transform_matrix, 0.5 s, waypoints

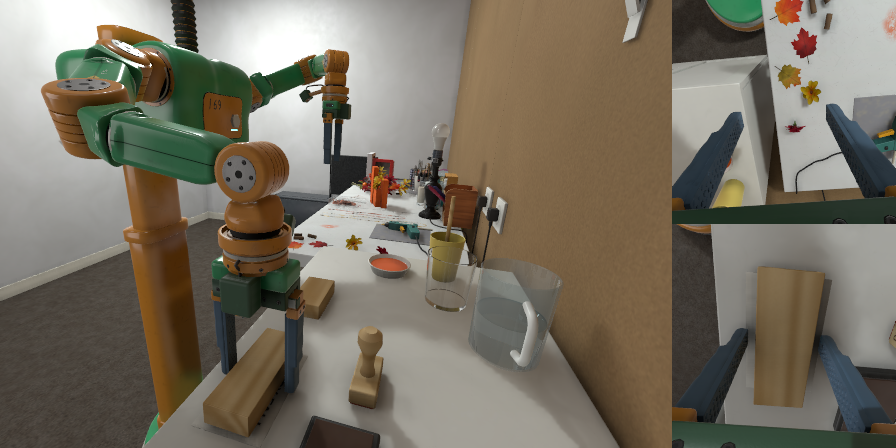R 401 -355 21, -2 0 -100, 100 -1 -2, 68. L 322 186 213, -1 0 -100, 0 100 0, 80. Camera 554 -609 289, -25 92 -30, 96 27 4
right matrix: 0.005 1.000 -0.018 0.401 1.000 -0.005 0.001 -0.355 0.001 -0.018 -1.000 0.021; gripper: 0.068
left matrix: -1.000 -0.003 -0.006 0.322 -0.003 1.000 -0.003 0.186 0.006 -0.003 -1.000 0.213; gripper: 0.080

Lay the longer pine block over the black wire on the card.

right matrix: 0.006 1.000 -0.017 0.393 1.000 -0.006 0.000 -0.351 0.000 -0.017 -1.000 0.081
left matrix: -1.000 -0.003 -0.006 0.323 -0.003 1.000 -0.003 0.186 0.006 -0.003 -1.000 0.213
